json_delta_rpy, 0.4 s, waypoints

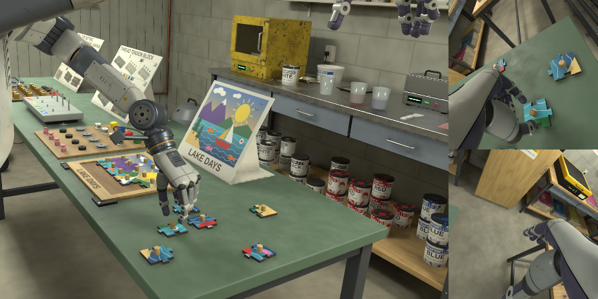R 607 -13 468, 0 0 -100, 100 0 0, 96, tips 15 -12 123, 21 106 124, 4 106 125, -13 107 122, -28 104 102. L 396 296 40, 0 0 -100, -58 82 0, 17, tips 15 -24 124, 15 -70 125, 6 -43 74, -10 -40 66, -21 -39 59. Camera 247 -568 478, 27 91 -31, 96 -26 7

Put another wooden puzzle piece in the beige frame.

{"right": {"position": {"x": -0.1, "y": 0.1, "z": 0.0}}, "left": {"position": {"x": 0.9, "y": -0.8, "z": -19.1}, "rotation": {"roll": 0.0, "pitch": -0.1, "yaw": 0.1}, "grip": 0.06, "thumb": {"thumb_x": 0.1, "thumb_y": -7.8, "thumb_z": 0.0}, "index": {"index_x": 0.2, "index_y": 10.5, "index_z": 0.2}, "middle": {"middle_x": -0.1, "middle_y": -0.1, "middle_z": 0.2}, "little": {"little_x": 0.3, "little_y": 0.4, "little_z": -0.3}}}
